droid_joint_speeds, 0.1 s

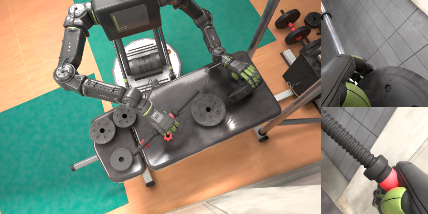R joints 97 20 -91 78 69 -35 39, 644 64 227, 25 33 -91, 77 51 39, 0, tips 12 58 113, 20 39 68, 5 38 68, -8 32 66, -18 31 64. L joints -6 30 9 112 -59 -25 83, 532 447 137, 86 35 -36, -33 -15 -93, 67, tips 16 -7 125, 21 -89 125, 4 -89 125, -13 -85 122, -27 -84 109. Torso joints 214. Base. Camera 901 38 1268, -33 -1 -95, 26 96 -10

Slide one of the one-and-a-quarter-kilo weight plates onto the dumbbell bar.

[0.00, -0.01, 0.00, -0.01, 0.00, 0.00, 0.00, 1.00, 0.000, 0.000, 0.000, 0.000, 0.000, 0.000, 0.000, 0.000, 0.000, 0.000, 0.000, 0.000, 0.000, 0.000, 0.000, -0.06, -0.60, 0.32, -0.11, -2.32, 0.49, 1.84, 0.46, 0.000, 0.000, 0.000, 0.000, 0.000, 0.000, 0.000, 0.000, 0.000, 0.000, 0.000, 0.000, 0.000, 0.000, 0.000, 0.002, 0.000, 0.000, 0.00]
